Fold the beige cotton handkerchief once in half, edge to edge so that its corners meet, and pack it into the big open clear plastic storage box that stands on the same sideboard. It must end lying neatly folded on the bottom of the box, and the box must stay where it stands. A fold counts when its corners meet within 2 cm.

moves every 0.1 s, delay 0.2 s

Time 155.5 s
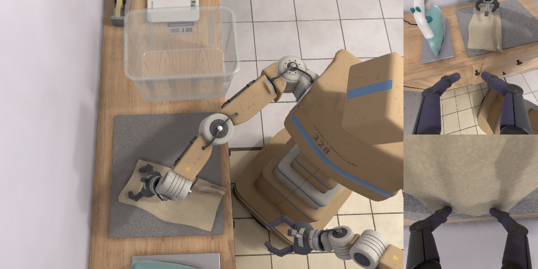C572 R440823310441577523463499407073t500455646i500545646e510754337 L552791262430571513518500598040t500528646i500472647e643724224

R502503502
Rt500499501
R502502503i500502501
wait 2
Ri500503501
hold
R502503503t500503499i500496500
hold
Rt500504500i500495500
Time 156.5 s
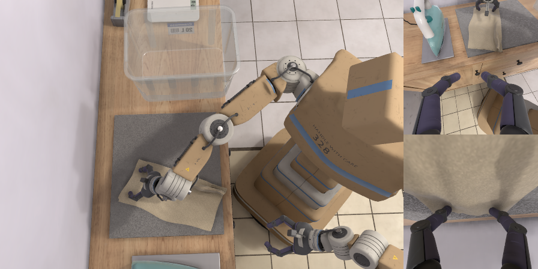C572 R440822310441578522464499407071t500456646i500543646e510754336 L551791262430571513518500598040t500528646i500472647e643724224

Rt500505500i500495500
hold
Rt500505500
Rt500505500
Rt500505500i500495500
Rt500505500i500499500
R502502503t500505500
Rt500505500
R502503503t500505500i500499500
Rt500507499i500489499
Rt500520495i500469494
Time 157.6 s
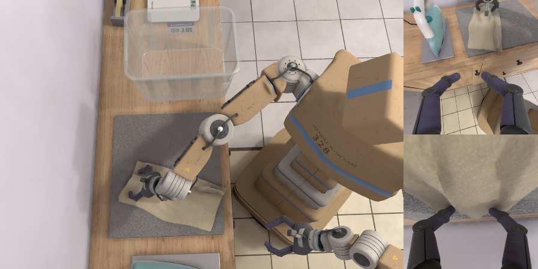C572 R440822310441578523463500407066t500462646i500544646e510754336 L551791262430571513518500598040t500528646i500472647e643724224

R502502502t500532490i500452485
Rt500533487i500454480
R502501502t500526490i500468484
Rt500516496i500483495
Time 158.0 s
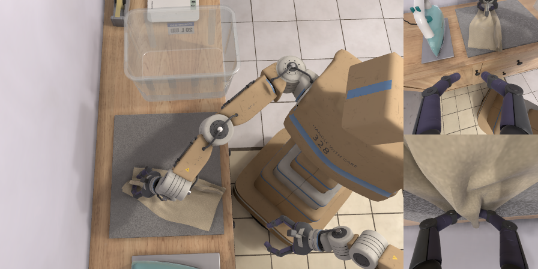C572 R440823310442578523464500407001t500488639i500506637e510754336 L551791262430571513518500598040t500528646i500472647e643724224

R502501503t500510499i500490499
Rt500514496i500484494
Rt500519492i500478489
Rt500522489i500473485
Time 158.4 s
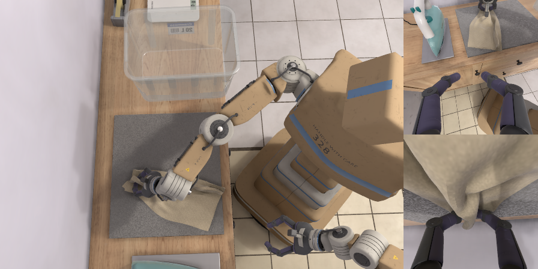C572 R441823310442578523464500407001t500490642i500508641e510754336 L552791262430571513518500598040t500528646i500472647e644724224

Rt500525486i500468480
hold
hold
Rt500525485i500467479
R500503502
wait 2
